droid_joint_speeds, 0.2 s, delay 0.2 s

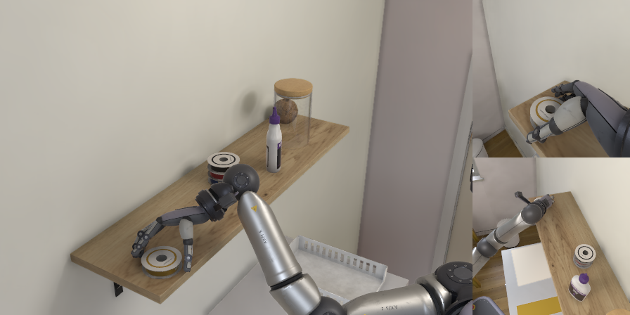R joints 84 -19 -141 81 -10 103 -172, 632 -123 20, 26 65 -71, 96 -21 16, 81, tips 12 -8 104, 18 90 104, 3 91 105, -11 87 103. Torso joints 791. Camera 467 698 663, 3 -88 -47, -100 -3 -1

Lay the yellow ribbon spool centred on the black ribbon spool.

[0.00, 0.00, 0.00, 0.00, 0.00, 0.00, 0.00, 0.07, 0.003, 0.024, 0.001, 0.000, 0.000, 0.000, 0.000, 0.000, 0.000, 0.004, -0.019, 0.003, 0.000]
